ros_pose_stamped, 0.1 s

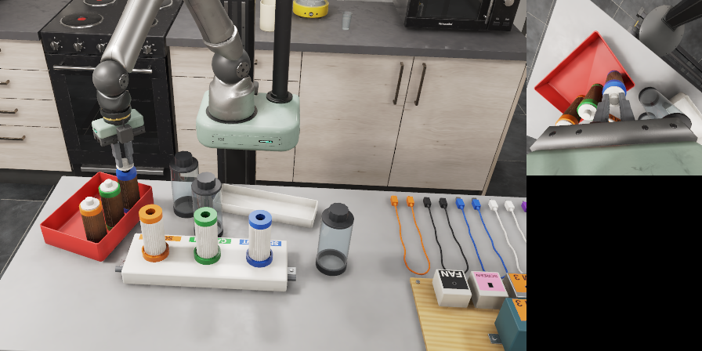R 457 -224 159, 0 0 -100, -64 77 1, 16. Base. Camera 1514 161 911, -81 -3 -59, -5 100 2
pose: {position: {x: 0.4574, y: -0.2239, z: 0.1593}, orientation: {x: 0.340, y: -0.940, z: -0.002, w: 0.002}}
gripper: {position: 0.0164}
base: {forward: 0.0000, left: 0.0000, turn_left: 0.000}

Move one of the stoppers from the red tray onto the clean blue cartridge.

pose: {position: {x: 0.4603, y: -0.2184, z: 0.1743}, orientation: {x: 0.353, y: -0.936, z: -0.002, w: 0.002}}
gripper: {position: 0.0001}
